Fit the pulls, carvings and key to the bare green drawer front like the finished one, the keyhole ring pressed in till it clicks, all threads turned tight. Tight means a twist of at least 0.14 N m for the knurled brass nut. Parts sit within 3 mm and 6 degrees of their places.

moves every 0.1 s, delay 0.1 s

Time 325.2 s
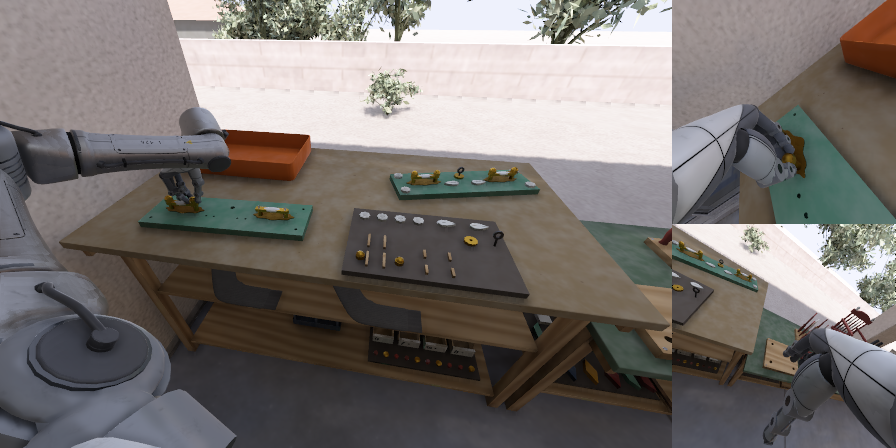C539 R652554270500600500549500587103t509490633i525612635m507613635r489613631e610485166 L396602409500600500598500482013t516465635i526436635m507436635r489456566e379536326 E529539

L499499499500522500500t502484495m499506497r500499497
L499499499501531500500t502484495r500499497
L499498500501541499500t502484495
L499499500500548499500t502484495r500499498
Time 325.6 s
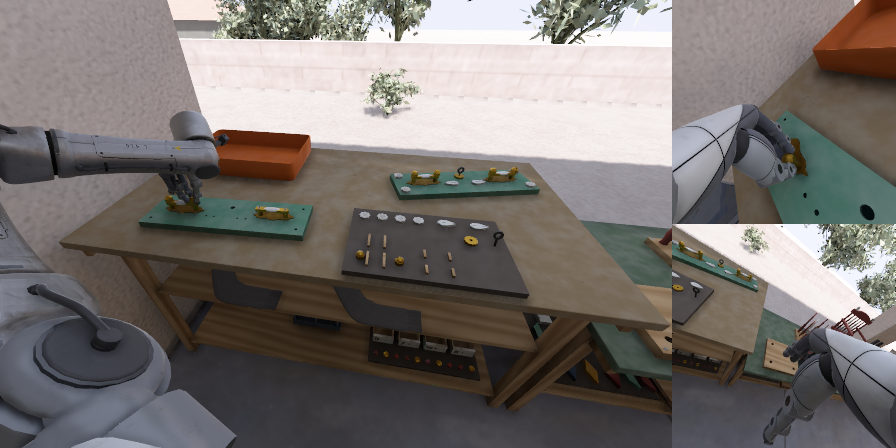C539 R652554270500600500549500587103t509490633i525612635m507613635r489613631e610485166 L396602409499600500585501447012t516465635i526436635m507437635r489455562e375528317 E529539

L499499499500552500500t502484495m500505498
L500499499501552499500t502484495r500499499
L500498499501547499500t502484495r500499499
L499498499500542499500t501484495
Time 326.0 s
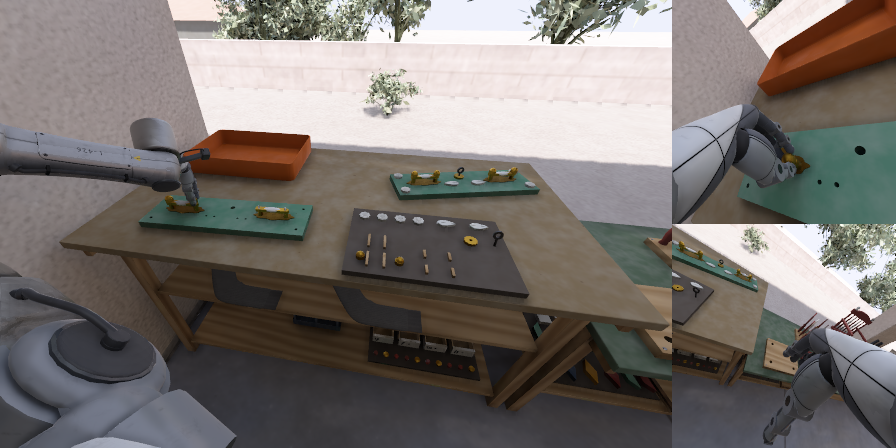C539 R652554270500600500549500587103t509490633i525612635m507613635r489613631e610485167 L396602409499600500527500404012t516464634i526436635m507437635r489454561e372517307 E529539

L499499499500538499500t501485496
L499499499500533499500t501485496
L499499499500531499500t501485495i498509497
L499499499500530500500t501485495
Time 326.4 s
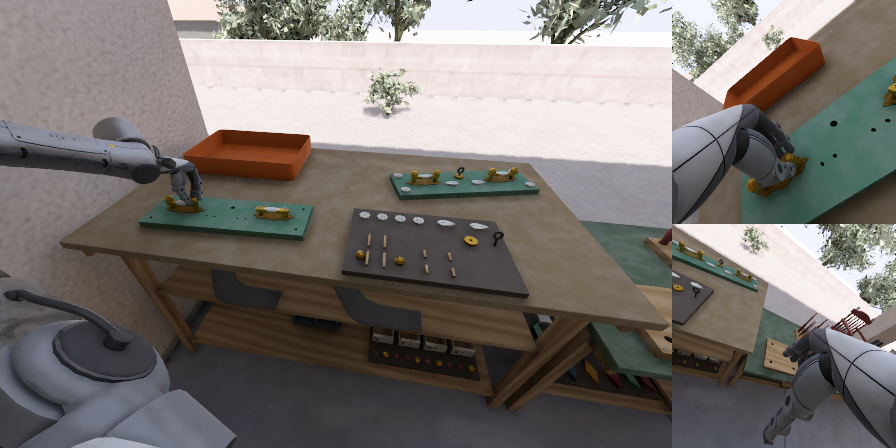C539 R652554270500600500549500587103t509490633i525612635m507613635r489613631e610485166 L396602409500600500474499404012t516464634i527436635m507437635r489454560e372516306 E529539

L500499499500532500500t501485495
L500499499500534500500t501486496
L500499500499537499500t501486496
L501498500499543499500t501486496
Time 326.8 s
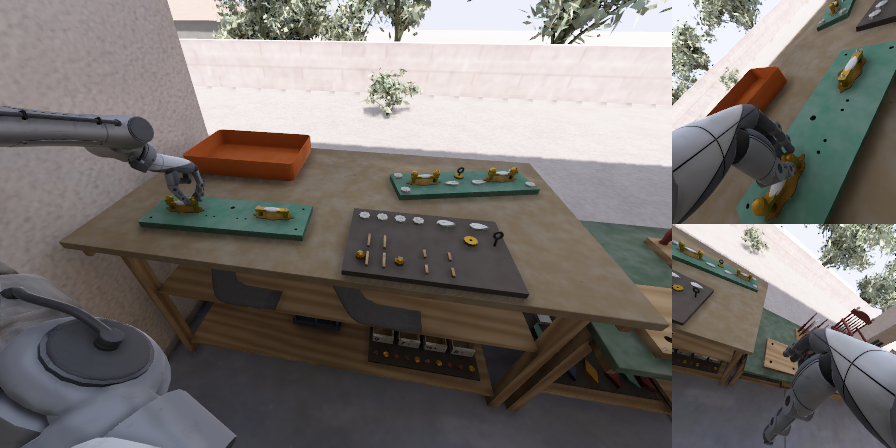C539 R652554270500600500549500587103t509490633i525612635m507613635r489613631e610485166 L396602409499600501432500427012t516464634i527436636m507436635r489454560e373522312 E529539

L501498499499549499500t501486496i497510497
L501498499499552500500t501486496
L501498499499551500500t501486496e531535547
L501499499499546500500t501486496
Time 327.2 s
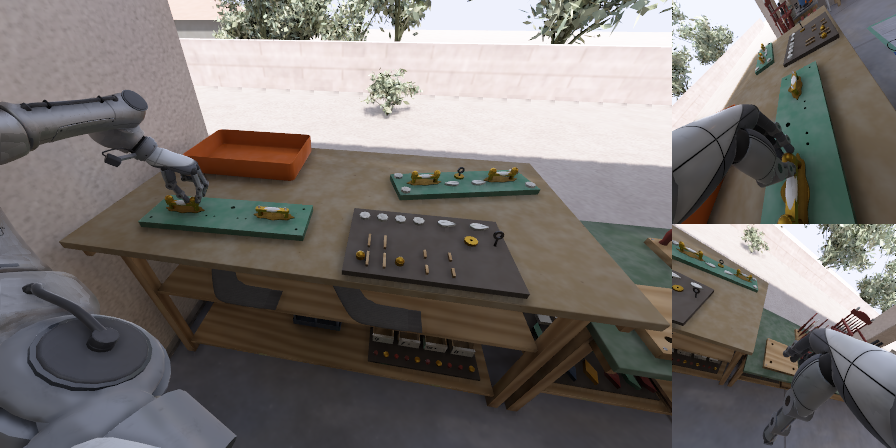C539 R652554270500600500549500587103t509490633i525612635m507613635r489613631e610485166 L396602409500600501401500489012t516464634i526435636m507436635r489454560e382536328 E529539

L501499498499539500500t501486495
L501498498499529501500t501486495
L501498498499520501500t501486495
L501498498499510501500t501486496
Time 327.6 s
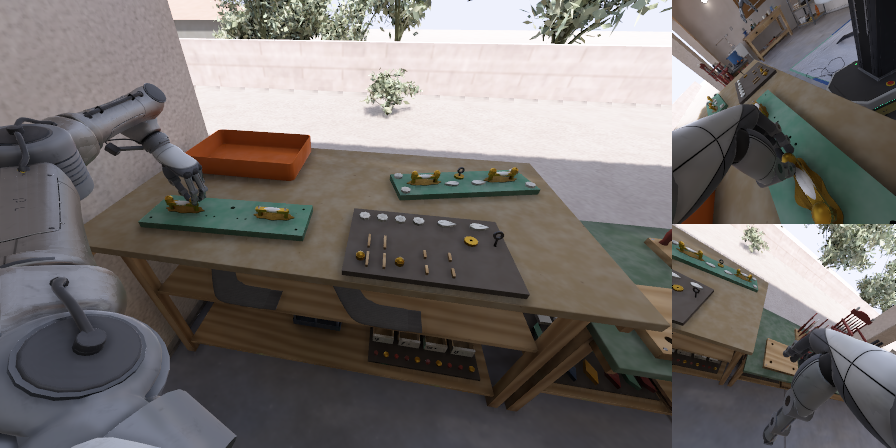C539 R652554270500600500549500587103t509490633i525612635m507613635r489613631e610485166 L396602409501600501408501540012t516464634i526435636m507436635r489454560e393543340 E529539

Lt501486496
L501498498499501501500t501486496
Lt501485496
Lt501485496
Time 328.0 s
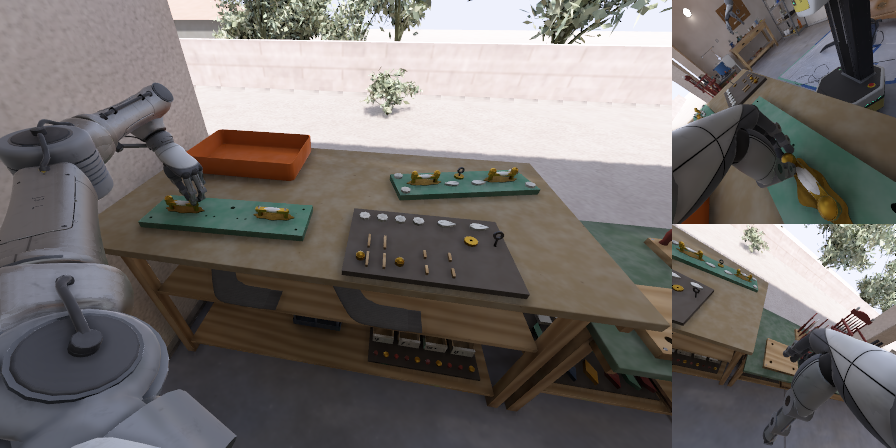C539 R652554270500600500549500587103t509490633i525612635m507613635r489613631e610485166 L396602409501600500411501545012t516464634i526436636m507437635r489454560e395544341 E529539

L500498498500499500500t501488496i499508497m500504498
L500498498500495500500t500495498i499503499m500502499
L500497499500489500500t500501500i500499500m500499500
L500497499500480501500
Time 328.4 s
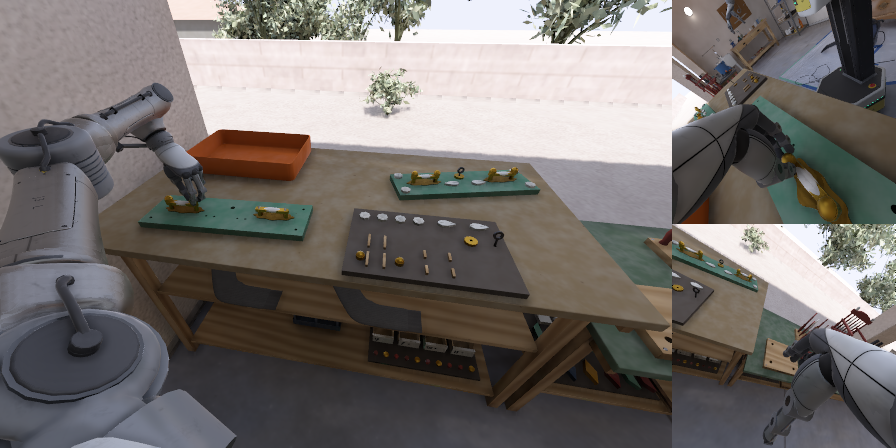C539 R652554270500600500549500587103t509490633i525612635m507613635r489613631e610485166 L396602409500600500409501540014t516465634i526435636m507436635r489454560e392543339 E529539

L500497498501470500500i500499500e471482473
L500497498501460500500t500501500m500500499
L500498498501453500500t500502500i500497500m500498500
L500498498501449500500t499504500i500496500m500496500
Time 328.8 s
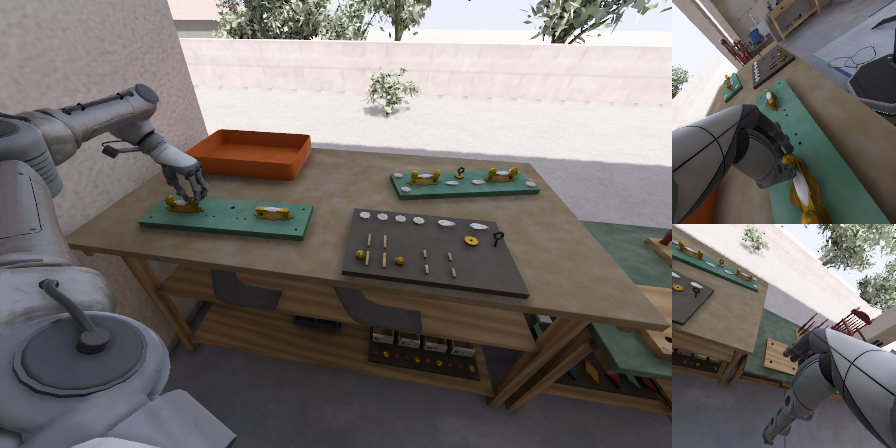C539 R652554270500600500549500587103t509490633i525612635m507613635r489613631e610485166 L396602409499600499400499493017t516467635i526434636m507435635r489454560e380533325 E529539

L500498498501448499500t500502500
L500498498501453499500r500502504
L500499498501458500500r500503507
L499499499501462500500r500503507
